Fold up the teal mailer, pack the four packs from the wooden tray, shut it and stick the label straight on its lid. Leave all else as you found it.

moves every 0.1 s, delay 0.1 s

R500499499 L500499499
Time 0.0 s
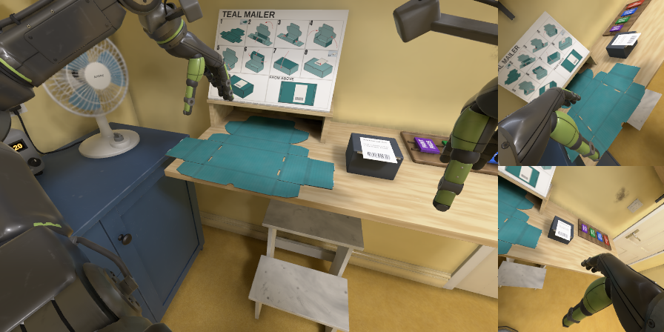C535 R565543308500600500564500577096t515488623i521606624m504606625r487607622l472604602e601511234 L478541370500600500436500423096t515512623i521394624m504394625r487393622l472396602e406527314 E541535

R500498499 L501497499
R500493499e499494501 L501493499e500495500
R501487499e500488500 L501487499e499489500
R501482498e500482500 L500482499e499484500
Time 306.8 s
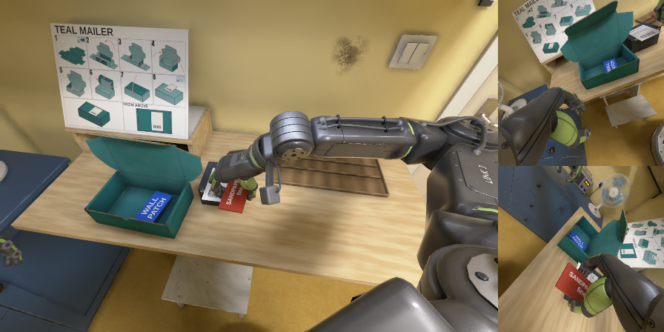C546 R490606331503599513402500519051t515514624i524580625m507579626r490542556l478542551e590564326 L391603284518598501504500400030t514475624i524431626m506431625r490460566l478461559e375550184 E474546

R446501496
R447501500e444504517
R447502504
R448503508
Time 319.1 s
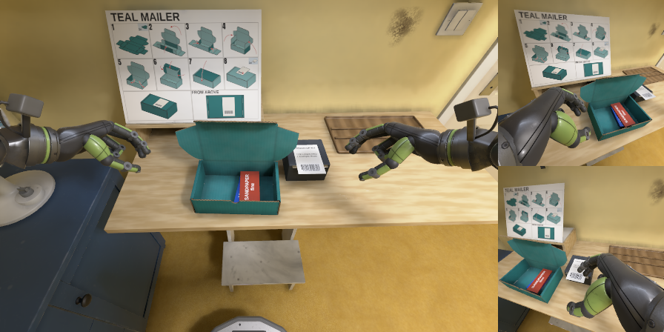C549 R557585333435576500499500600057t515510625i524582626m506582625r490540566l479539559e635554247 L442584332565576501502500400030t514475624i524431626m506431625r490460566l478461559e367550243 E500549

R479498542500502508500t500510500i500489500 L497499546500500492500
R477499539500502508500t500508500i500494500m500495500 L500500543501500492500
R476502534500502507500t500503500i500496500m500496500 L505502538501500493500
R477505527501502505500i499498500m500499500 L509506531501499495500e512497531
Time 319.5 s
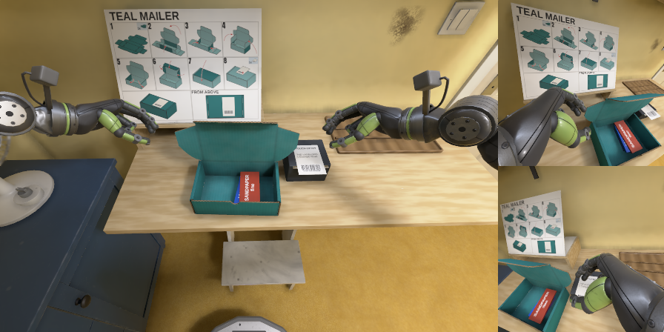C549 R546584351427568500501501600034t515523625i524571626m506572625r490540566l479539559e629565264 L441583351573568500500500400030t514475624i524431626m506431625r490460566l478461559e371545257 E500549

R480508522501501503500t500504499i499496499m500498499 L511508523500499496500
R484508515501501502500t499500500i500499500m500499500 L511508515
R489506508t500504499i500498499m500497499 L510507507
R495504502t499500500i500502500m500500501 L506503502501500500500
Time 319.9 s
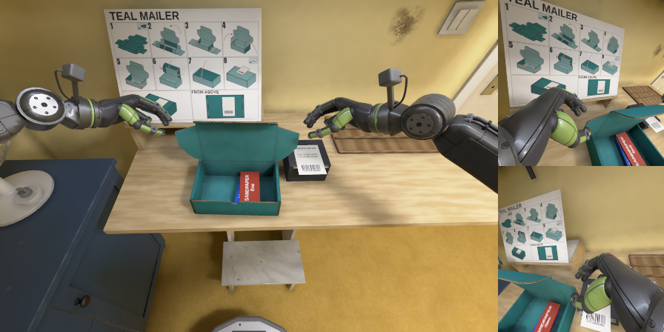C549 R538588359423564501502500600030t515524624i524568625m506570625r490540566l479539559e622571275 L446587360577564500501499400030t514475624i524431626m506431625r490460566l478461559e375545268 E500549

R499501499500500500500
Rt500499500
hold
hold
hold
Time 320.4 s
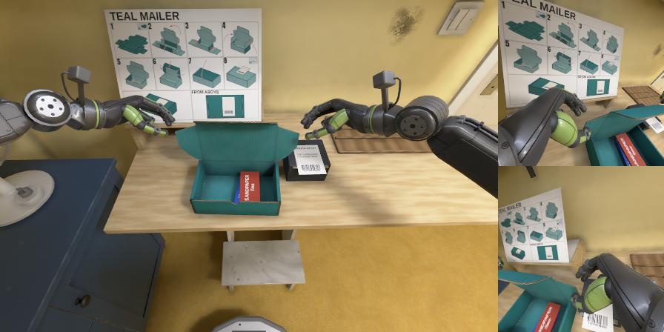C549 R537589360424564501502500600030t515524624i523569625m506570626r490540566l479539559e621572277 L447588361577564500501500400030t514475624i524431626m506431625r490460566l478461559e376545270 E500549

hold
R499498498 L501498498
hold
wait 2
R493505499500501500500t500504500i500496500m500495499 L507505498t501496501i500505500m500505500
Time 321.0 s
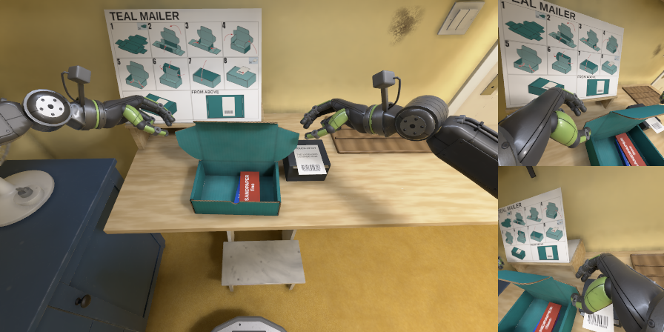C549 R537588360424564501502500600031t515524624i523569625m506570626r490540566l479539559e621572277 L447587361577564500501500400030t514475624i524431626m506431625r490460566l478461559e376545269 E500549

R487511499500502501500 L514511497500499500500
R486512499i500496500e494506506 L515512498t500496500
R488509500500501500500i500499500e495504506 L513509498500499500500t500494499i500504499m500503499r500499499
R491506499t501509498i500496499m500495499r500500498l500500499 L509507498t500499500i500501500m500501500r500499500
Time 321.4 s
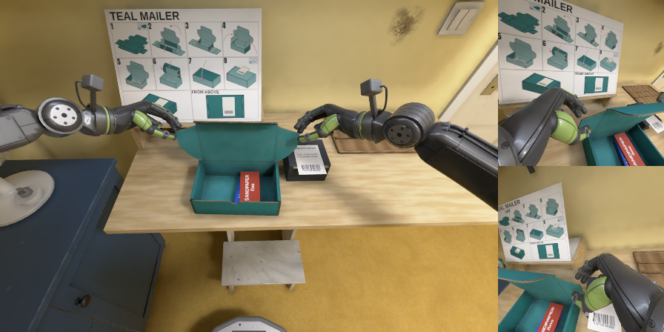C549 R532592360423564503504500600023t515528624i523566625m506565625r490540566l479539559e620574278 L452591361577564501501500400022t515472625i524435626m506435625r490460566l478461559e377545272 E500549

R494504498500501500500t500502500i500499500m500499500r499500500l501500500 L506504498m500500501
R496502498t501509498i499495499m500496499r500500498l500500498 L503502498i500499500
R499500499t500499500i500500501m500500501r500500501l500500501 Lm500499500
Rt499496501i500501501m500502501
